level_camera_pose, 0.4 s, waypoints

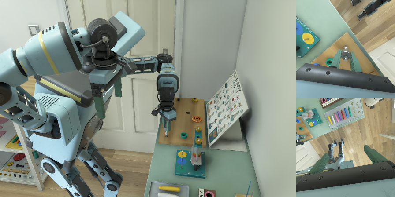R -122 395 630, 0 100 0, -30 0 -95, 110. L 79 819 1052, 0 100 0, -47 0 88, 27. Base. Camera 904, -1 52 86, 100 2 0
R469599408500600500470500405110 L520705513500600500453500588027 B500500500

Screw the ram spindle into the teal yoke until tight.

L528684500500600501421500562000
